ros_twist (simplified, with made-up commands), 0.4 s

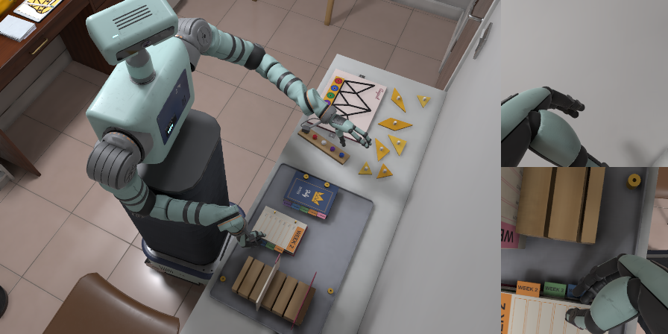R 384 -144 52, 66 50 -56, -34 -46 -82, 15, tips 12 26 104, 20 53 105, 5 54 105. L 593 200 227, 63 -20 -75, -72 22 -66, 81, tips 13 10 103, 18 -89 104, 3 -90 105. Base. Camera 547 -639 1438, -18 46 -87, 94 33 -2

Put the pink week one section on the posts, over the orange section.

right_twist: {linear: {x: 0.020, y: -0.086, z: 0.120}, angular: {x: -0.30, y: -0.24, z: 0.47}}
right_gripper: {position: 0.015}
right_thumb: {thumb_x: 0.000, thumb_y: 0.002, thumb_z: -0.001}
right_index: {index_x: 0.000, index_y: 0.000, index_z: 0.000}
right_middle: {middle_x: 0.001, middle_y: -0.004, middle_z: 0.000}
left_twist: {linear: {x: 0.000, y: -0.001, z: 0.000}, angular: {x: 0.00, y: 0.00, z: 0.00}}
left_gripper: {position: 0.081}
left_thumb: {thumb_x: 0.000, thumb_y: 0.000, thumb_z: 0.000}
left_index: {index_x: 0.000, index_y: 0.000, index_z: 0.000}
left_middle: {middle_x: 0.000, middle_y: 0.000, middle_z: 0.000}
cmd_vel: {linear: {x: 0.000, y: 0.000}, angular: {z: 0.000}}
